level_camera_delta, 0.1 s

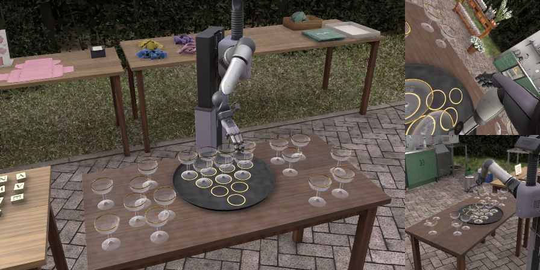R 111 845 1448, 0 100 1, 44 1 -90, 81, tips 13 -21 98, 18 100 97, 3 100 99, -10 100 96. Base. Camera 1055, -1 48 88, 100 3 0

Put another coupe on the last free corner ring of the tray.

R474478440499521501500t500499500i500500500m500500500r500500500 B500500500
